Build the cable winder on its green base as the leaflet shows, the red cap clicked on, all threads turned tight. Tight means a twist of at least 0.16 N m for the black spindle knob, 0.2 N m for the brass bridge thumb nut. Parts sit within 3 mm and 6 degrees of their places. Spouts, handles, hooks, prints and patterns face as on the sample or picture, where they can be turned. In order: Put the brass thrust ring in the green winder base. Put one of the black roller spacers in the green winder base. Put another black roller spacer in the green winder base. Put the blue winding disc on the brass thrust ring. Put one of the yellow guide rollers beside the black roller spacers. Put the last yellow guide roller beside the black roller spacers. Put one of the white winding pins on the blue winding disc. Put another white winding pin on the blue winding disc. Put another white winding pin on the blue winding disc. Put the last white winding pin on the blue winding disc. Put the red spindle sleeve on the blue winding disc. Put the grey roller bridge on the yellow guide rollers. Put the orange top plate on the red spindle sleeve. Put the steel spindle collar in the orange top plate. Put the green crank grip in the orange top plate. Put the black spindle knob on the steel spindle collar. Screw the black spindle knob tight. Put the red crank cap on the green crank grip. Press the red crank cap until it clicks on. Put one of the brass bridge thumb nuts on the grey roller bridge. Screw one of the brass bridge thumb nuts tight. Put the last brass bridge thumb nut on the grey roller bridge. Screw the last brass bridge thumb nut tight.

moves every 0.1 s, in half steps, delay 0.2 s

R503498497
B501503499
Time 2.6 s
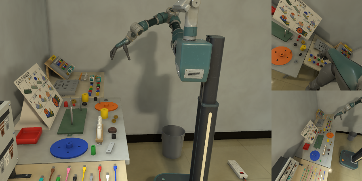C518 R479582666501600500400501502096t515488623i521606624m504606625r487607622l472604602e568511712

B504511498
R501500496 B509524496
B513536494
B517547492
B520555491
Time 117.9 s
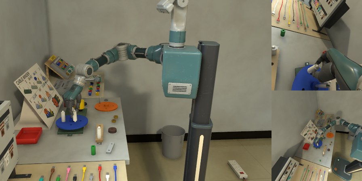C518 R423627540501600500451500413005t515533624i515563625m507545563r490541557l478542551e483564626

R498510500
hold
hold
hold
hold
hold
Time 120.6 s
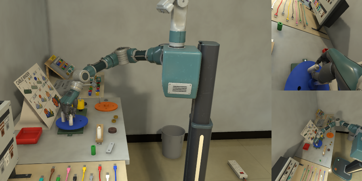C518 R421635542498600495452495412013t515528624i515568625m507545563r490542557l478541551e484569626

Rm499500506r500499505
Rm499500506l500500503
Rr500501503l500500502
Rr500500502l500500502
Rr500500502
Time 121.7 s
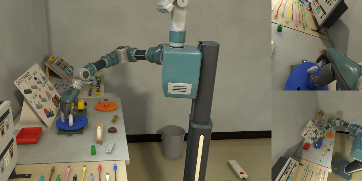C518 R423630540497600496452495412026t515518624i515576625m506544574r490541565l478540559e484566627

R592492439516506517500
R597494436515506519500
R597496438515508519500
R595494438515508519500
R588496441516508517500
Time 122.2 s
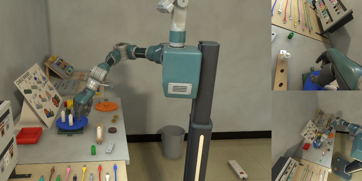C518 R444627528482598509448498415026t515518624i515576625m506544574r490541565l478540559e481564624

R579498445514506514500
R561506461510504512500e473512441
R536516477
R515518492504502503500
hold
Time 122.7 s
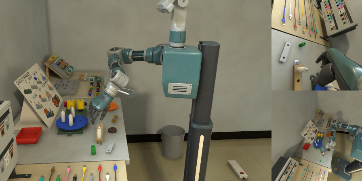C518 R460628517471594519444499417026t515518624i515576625m506544574r490541565l479540559e474568610

hold
hold
R500510498t500503500i500498500
R500522500t500505500i500495500
R500536502
R500540502t500504500i500495500
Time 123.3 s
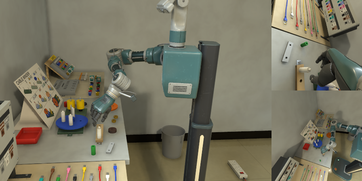C518 R460630517471594520444500417025t515519624i515575625m506544574r490541566l479540559e474570609

R502538500t500504500i500495500
R502530498t500504500
R502516498t500504500i500495500
Rt500504500i500495500
Rt500504500i500495500
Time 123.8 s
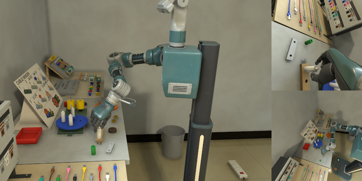C518 R460639518471594519444500417015t515526624i515568625m506544574r490541566l479540559e476576609

R502500498t500504500i500495500
Rt500504500i500495500
Rt500504500i500495500
Rt500503499i500496499
Rt501508497i501492497m500500498r500500498l500500498
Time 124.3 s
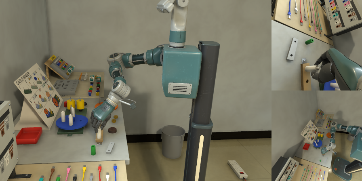C518 R460639518471594519444500417008t515530625i516562626m506544574r490541566l479540559e476576609

Rt501513495i502488495m500500497r500500497
Rt501513496l501500497
Rt501514496i502488496m500500497r500500497
R502494498t501513497m500500497r500500497l501501498
R502482498m500500497l501501498
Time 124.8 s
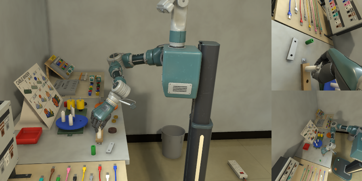C518 R460639518471594519444500417006t515531624i516560625m506544571r490540563l479540557e476576609

R496464501m500500497r500500497l500500498e495466507
R488442510m500500497l500500498
R473440530
R453460557m500500497r500501498l500501498
R436482575
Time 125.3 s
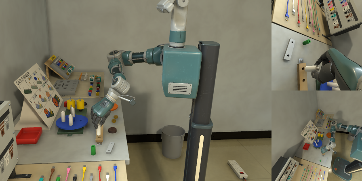C518 R459631519471594519444500417006t515531624i516561625m506544567r490540559l479540554e476568613

R431492582m500500497l500501498
R431496582m500501498r499501499e543472565
R431496580500500500500
R433496577
R440498572r500501499
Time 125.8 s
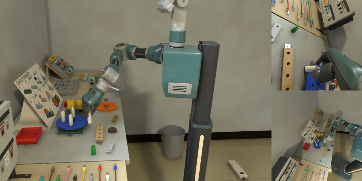C518 R442627539472594520444500417007t515531624i516561625m506545563r490542557l478541551e486561630

R455506554
R475514531
R493516509
R500510500
hold
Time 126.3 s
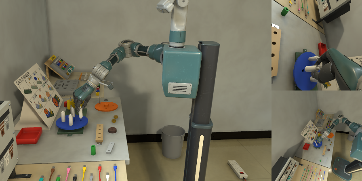C518 R431629552472594519444500417007t515531624i516561625m506545563r490543556l478542551e490560635

hold
hold
R500508500
R499514504
R499520504
R500520502
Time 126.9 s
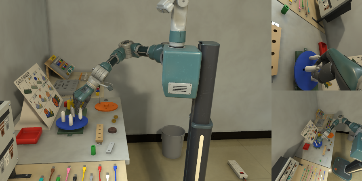C518 R431630553472594519444500417007t515531624i516561625m506545563r490543556l478542551e491561635

R500518498
R503512496
hold
hold
hold
